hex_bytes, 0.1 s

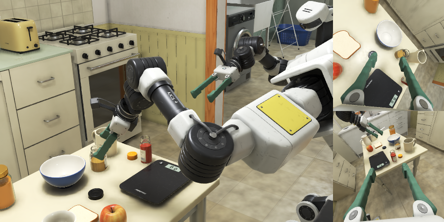R 125 516 1391, -71 43 -56, -56 12 82, 84. L -212 553 1074, -52 79 32, 11 -31 94, 71. Camera 723, -1 38 92, 100 3 0

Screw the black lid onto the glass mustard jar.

8117F88227D380B7F35297F77EF8188127C77EE6D6
